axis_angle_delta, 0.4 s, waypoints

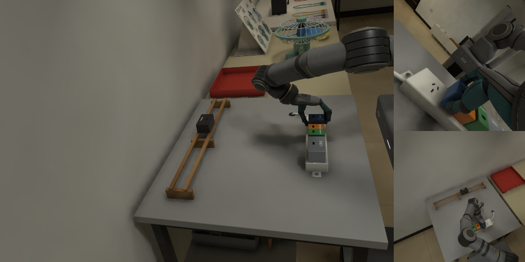R 353 -20 847, -23 0 -97, -97 0 23, 41, tips 12 12 104, 17 66 105, 4 66 105. Base. Camera 370 892 1399, 34 -79 -51, -94 -28 -18

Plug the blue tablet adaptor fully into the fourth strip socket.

position: -0.2 0.0 -1.7; rotation: 0.37 0.92 0.09 0.2; gripper: 2.6; thumb: 0.4 3.3 -1.0; index: -0.1 -2.3 -0.5; middle: 0.0 -1.2 -0.3
base: 0.0 0.0 0.0
